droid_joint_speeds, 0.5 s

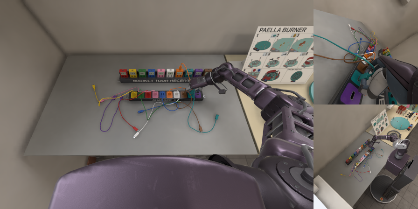R joints 51 47 -71 68 -63 59 89, 490 -193 843, 5 12 -99, 1 99 12, 6, tips 15 26 91, 16 51 92, 6 37 53, -9 36 47, -19 35 43. Torso joints 731. Base. Head 0 63. Camera 114 -3 1432, 45 0 -89, 0 -100 0

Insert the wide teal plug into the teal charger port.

[-0.01, 0.00, 0.00, 0.01, 0.00, -0.01, 0.00, 1.00, 0.000, 0.003, -0.003, 0.001, -0.003, -0.003, 0.000, 0.000, 0.000, 0.000, 0.000, 0.000, 0.000, 0.000, 0.000, 0.000, 0.000, 0.000, 0.000, 0.00, 0.00]
